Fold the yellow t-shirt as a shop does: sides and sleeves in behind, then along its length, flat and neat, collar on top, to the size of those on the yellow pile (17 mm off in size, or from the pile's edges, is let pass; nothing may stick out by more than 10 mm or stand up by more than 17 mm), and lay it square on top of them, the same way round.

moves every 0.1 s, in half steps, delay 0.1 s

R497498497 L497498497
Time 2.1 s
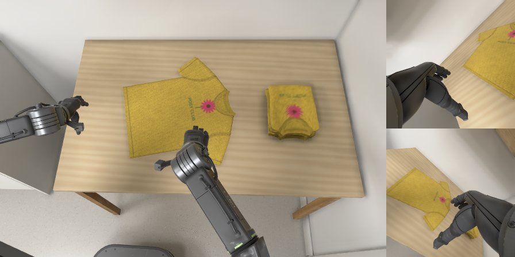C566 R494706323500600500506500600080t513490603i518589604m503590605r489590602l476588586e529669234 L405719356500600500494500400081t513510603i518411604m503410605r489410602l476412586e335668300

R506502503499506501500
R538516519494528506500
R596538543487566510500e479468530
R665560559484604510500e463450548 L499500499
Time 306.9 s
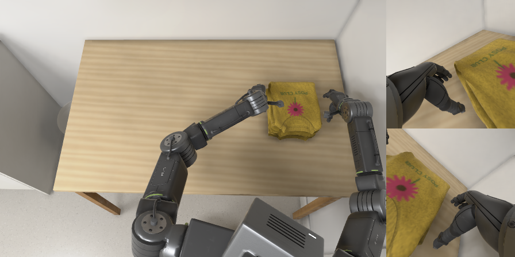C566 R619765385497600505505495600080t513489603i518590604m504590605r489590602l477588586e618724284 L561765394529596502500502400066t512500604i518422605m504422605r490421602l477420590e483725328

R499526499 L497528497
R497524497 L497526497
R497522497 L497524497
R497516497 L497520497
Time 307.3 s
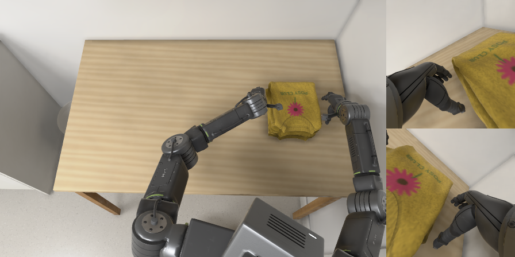C566 R619769385497600505506495600080t513489603i518590604m504590605r489590602l477588586e617725284 L560770394529596502500502400066t512500604i518422605m504422605r490421602l477420590e483727327

hold
L499504499
hold
hold
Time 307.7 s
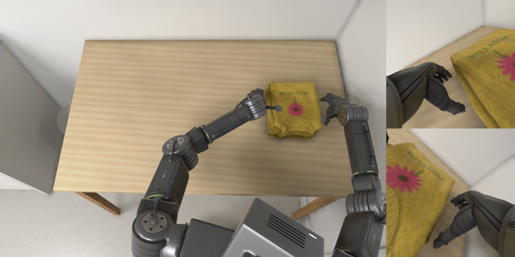C566 R619770385497600505506495600080t513489603i518590604m504590605r489590602l477588586e616726284 L561772394529596502500502400066t512500604i518422605m504422605r490421602l477420590e484728327

hold
R496498499 L500498497
R493496501 L503496497
R489496503 L506496497
R489496503 L507496499
R489496503 L509496497
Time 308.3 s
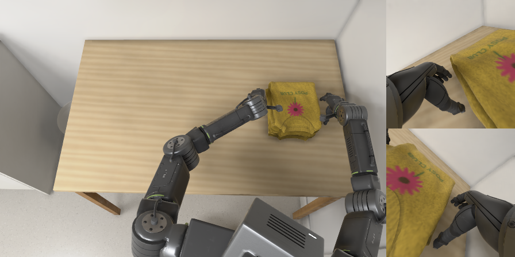C566 R618770385497600505506495600080t513489603i518590604m504590605r489590602l477588586e616725285 L561772394529596502500502400066t512500604i518422605m504422605r490421602l477420590e485727327

R490494501 L509496497
R489494500 L509496497
R490494499 L509494497
R490494499 L509494497
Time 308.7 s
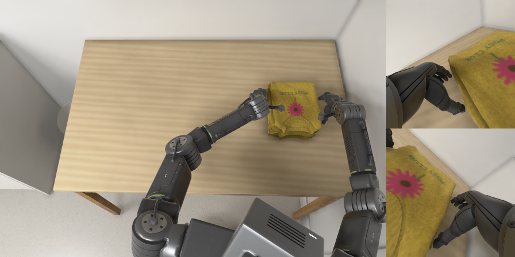C566 R617770386497600505506495600080t513489603i518590604m504590605r489590602l477588586e615725286 L563771394529596502500502400066t512500604i518422605m504422605r490421602l477420590e487727327

R492494497 L507492499
R492494497 L506492497
R492494497 L506490497
L507490496
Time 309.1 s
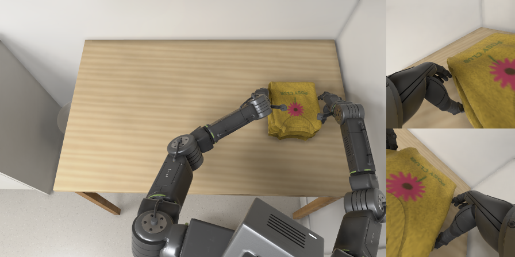C566 R616769386497600505506495600080t513489603i518590604m504590605r489590602l477588586e615725285 L565770394529596502500502400066t512500604i518422605m504422605r490421602l477420590e488726327

R493494499 L507490499
R493494499 L507490499
R493494499 L506490497
R493496499 L506492497
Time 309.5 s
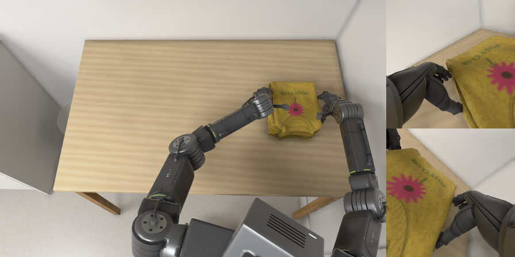C566 R615769386497600505506495600080t513489603i518590604m504590605r489590602l477588586e615725286 L566769394529596502500502400066t512500604i518422605m504422605r490421602l477420590e489726327

R494496497 L504492496
hold
hold
hold
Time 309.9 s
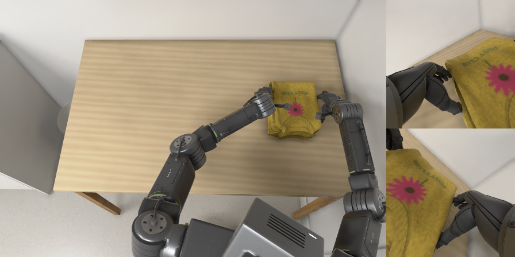C566 R614768386497600505506495600080t513489603i518590604m504590605r489590602l477588586e615726286 L567768394529596502500502400066t512500604i517422605m504422605r490421602l477420590e490725327

L499498499
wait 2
R500498497 L494498497
R501498499 L492500497
R504498499 L487500498
R506498497 L487502498
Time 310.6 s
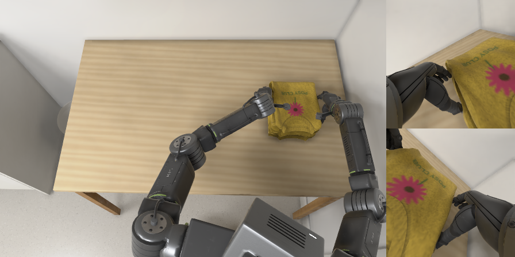C566 R615768386497600505506495600080t513489603i518590604m504590605r489590602l477588586e615725286 L566768394529596502500502400066t512500604i517422605m504422605r490421602l477420590e489726327

R507498496 L484500498
R509498497 L484500498
R509498497 L482498498
R509496497 L482496498
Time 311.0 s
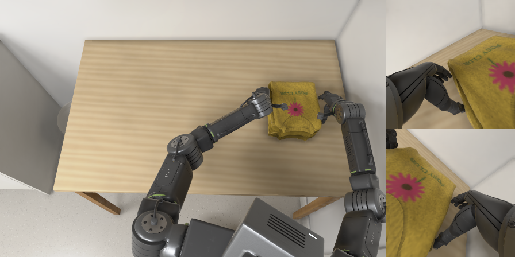C566 R617768386497600505506495600080t513489603i518590604m504590605r489590602l477588586e615725286 L564768394529596502500502400066t512500604i517422605m504422605r490421602l477420590e487726327

R507494496 L482494498
R506492497 L480492500e484494507
R506492497 L480492500
R504492499 L484490498
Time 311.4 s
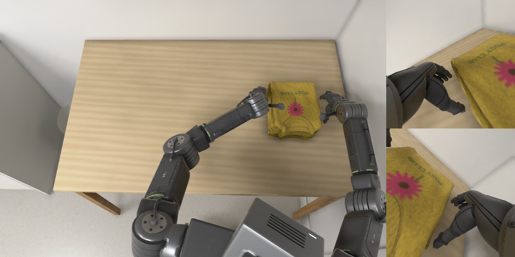C566 R618768386497600505506495600080t513489603i518590604m504590605r489590602l477588586e616725285 L561768394529596502500502400066t512500604i517422605m504422605r490421602l477420590e484726328

R503494497 L489492500
hold
R500496497
hold
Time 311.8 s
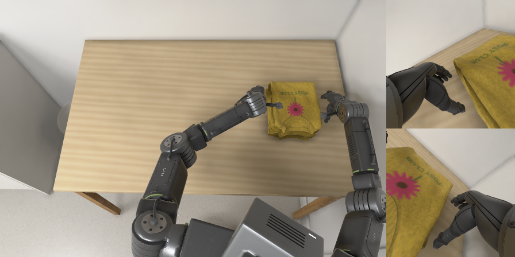C566 R619767386497600505506495600080t513489603i518590604m504590605r489590602l477588586e616724285 L560767394529596502500502400066t512500604i517422605m504422605r490421602l477420590e482726328

hold
L493498496499504501500
L487498496500510503500
L483496494501514504500
L482496496503516506500
L480496494503518506500
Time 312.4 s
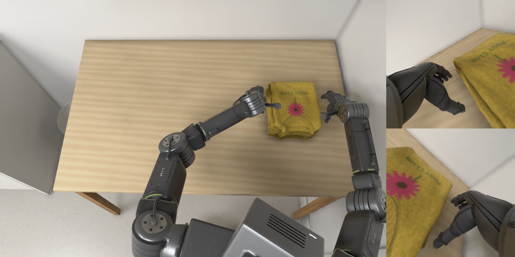C566 R619767386497600505506495600080t513489603i518590604m504590605r489590602l477588586e616724285 L558767394527596501495502400066t512500604i517422605m504422605r490421602l477420590e480726329

L479496493503520506500
L479498493503522506500
L477498491503522506500
L477498491504524507500
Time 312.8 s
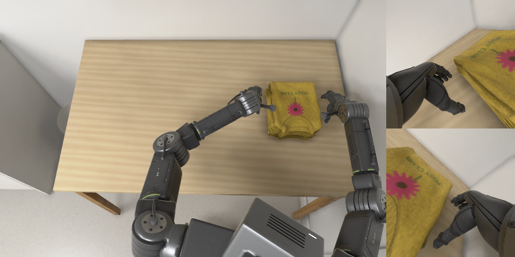C566 R619767386497600505506495600080t513489603i518590604m504590605r489590602l477588586e616724285 L555766393524597499483503402066t512500604i517422605m504422605r490421602l477420590e475726329

L477496489504526507500
L477496489504528507500
L479496487504528504500
L477498486504530504500
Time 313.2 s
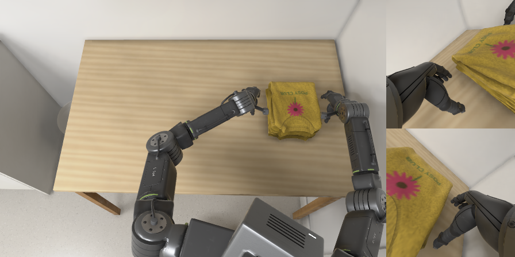C566 R619767386497600505506495600080t513489603i518590604m504590605r489590602l477588586e616724285 L551766391520598498468505405066t512500604i517422605m504422605r490421602l477420590e470725329

L479498484504530504500
L479498484506532506500
L479498484504532504500
L480498483504534504500
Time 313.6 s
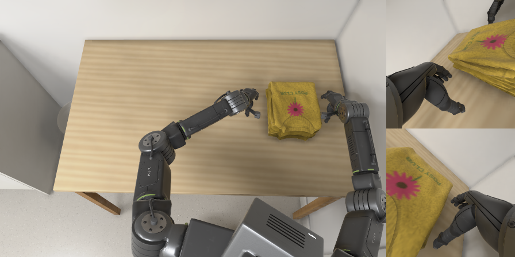C566 R618767386497600505506495600080t513489603i518590604m504590605r489590602l477588586e616724285 L548766389517599498452507413066t512500604i517422605m504422605r490421602l477420590e464724329

L480500483504534504500
L483502480506536503500e475488503
L483504480506536503500
L483504477506536503500
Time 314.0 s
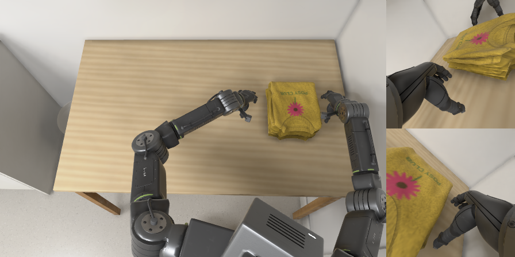C566 R618767386497600505506495600080t513489603i518590604m504590605r489590602l477588586e616724285 L545767386514599498435508424066t512500604i517422605m504422605r490421602l477420590e459723329

L483506477506536503500
L485508476506536503500
L486510474507536501500
L486510474507536501500
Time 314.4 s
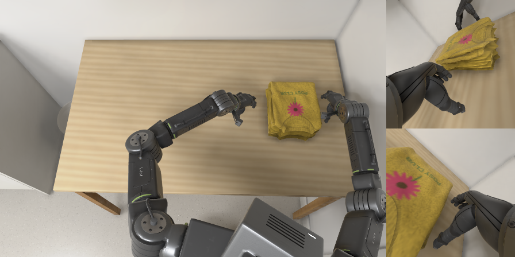C566 R618767386497600505506495600080t513489603i518590604m504590605r489590602l477588586e616724286 L542768383512599499421509440066t512500604i517422605m504422605r490421602l477420590e455722329

L486512474507536501500
L489512474504534501500
L489512474504534501500
L490510476504532501500
